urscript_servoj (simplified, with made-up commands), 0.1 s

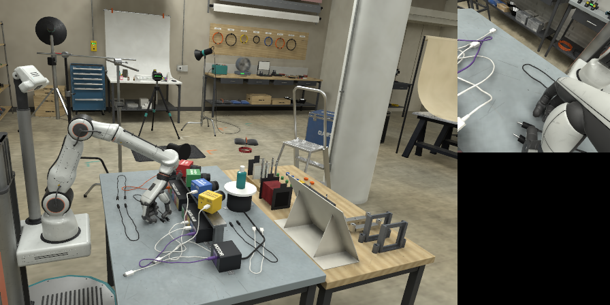R joints 6 13 106 -49 101 139, 492 -145 3, 24 -16 -96, -95 -23 -20, 11, tips 24 44 155, 25 89 156, 9 62 106, -14 57 94, -30 55 84. Torso joints 309. Base. Camera 190 -1573 836, 38 87 -31, 92 -38 8
servoj([0.1081, 0.2218, 1.8420, -0.8566, 1.7600, 2.4335])
rq_move(235)
set_thumb([0.024, 0.044, 0.155])
set_index([0.025, 0.089, 0.156])
set_middle([0.009, 0.062, 0.106])
set_ring([-0.014, 0.057, 0.094])
set_little([-0.030, 0.055, 0.084])
set_torso([0.309])
set_base([0.000, 0.000, 0.0000])

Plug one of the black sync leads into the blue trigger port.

servoj([0.1144, 0.2289, 1.8372, -0.8645, 1.7935, 2.4346])
set_thumb([0.024, 0.043, 0.155])
set_base([0.000, 0.000, 0.0004])
